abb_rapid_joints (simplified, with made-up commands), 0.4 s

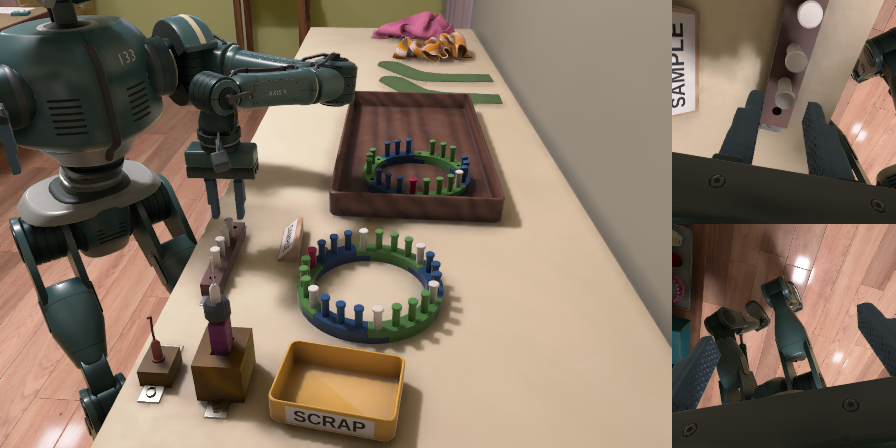R joints 120 66 -81 127 -57 110 -96, 294 -252 227, 0 0 -100, -28 -96 0, 110. L joints 86 33 -79 116 91 -100 39, 375 91 74, 0 0 -100, -69 -72 0, 32. Torso joints 330. Base. Camera 1136 -317 554, -65 56 -52, 65 76 0
T_ROB_R: MoveAbsJ [120.2,65.8,-81.4,126.9,-56.9,110.0,-95.7], v10, fine, tool0;
T_ROB_R: g_MoveTo 110.0;
T_ROB_L: MoveAbsJ [85.8,33.3,-78.6,116.5,91.0,-99.5,39.4], v10, fine, tool0;
T_ROB_L: g_MoveTo 32.3;
Set_torso [329.6];
Set_base [0.0,0.0,0.0];

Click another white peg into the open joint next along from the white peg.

T_ROB_L: MoveAbsJ [83.0,32.9,-80.7,115.8,87.1,-97.2,38.8], v80, fine, tool0;
Set_base [0.2,-0.1,0.0];
